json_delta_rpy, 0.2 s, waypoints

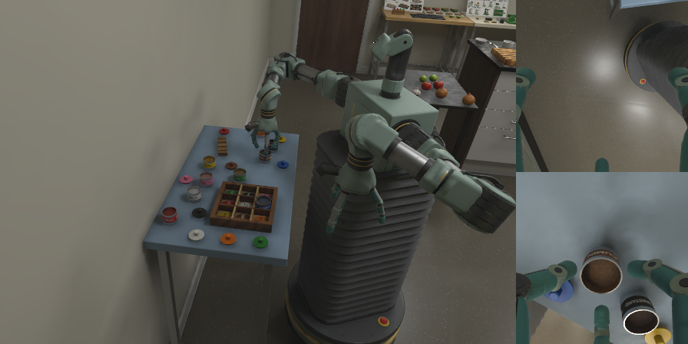R 330 -322 66, 0 0 -100, -26 -97 0, 61, tips 0 -38 146, 34 19 146, -33 19 146. L 329 352 265, 0 0 -100, 0 -100 0, 142, tips 0 82 147, 71 -41 147, -71 -41 147. Base. Camera 795 1010 908, -26 -78 -57, -96 29 4

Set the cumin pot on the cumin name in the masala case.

{"right": {"position": {"x": 0.3, "y": 0.7, "z": -19.2}, "thumb": {"thumb_x": 0.0, "thumb_y": -0.1, "thumb_z": 0.0}, "index": {"index_x": -0.3, "index_y": -0.6, "index_z": 0.0}, "middle": {"middle_x": 0.5, "middle_y": 0.5, "middle_z": -0.1}}, "left": {"position": {"x": 0.3, "y": -0.1, "z": 0.0}}}
